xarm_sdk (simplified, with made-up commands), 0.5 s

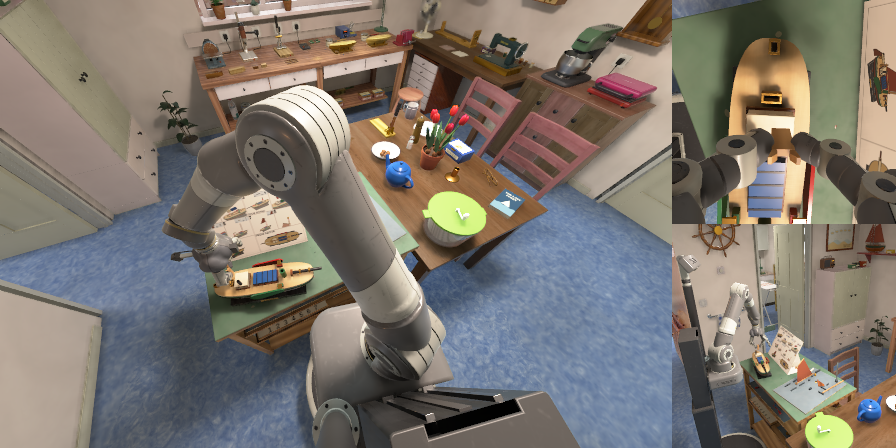R 381 431 178, 6 8 -100, 100 -1 6, 11, tips 0 -20 175, 30 94 176, 0 15 178, -30 95 176. Camera 11 143 870, 56 -12 -82, -20 -98 0
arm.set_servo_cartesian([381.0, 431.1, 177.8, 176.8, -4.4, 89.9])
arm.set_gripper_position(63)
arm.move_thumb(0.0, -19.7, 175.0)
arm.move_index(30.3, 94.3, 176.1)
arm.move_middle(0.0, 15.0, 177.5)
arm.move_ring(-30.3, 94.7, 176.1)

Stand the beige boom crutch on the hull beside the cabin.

arm.set_servo_cartesian([370.9, 451.7, 143.2, 176.5, -4.9, 88.9])
arm.set_gripper_position(0)
arm.move_thumb(0.0, -9.9, 171.1)
arm.move_index(30.3, 94.1, 176.2)
arm.move_middle(0.0, -1.9, 170.3)
arm.move_ring(-30.3, 94.8, 176.0)
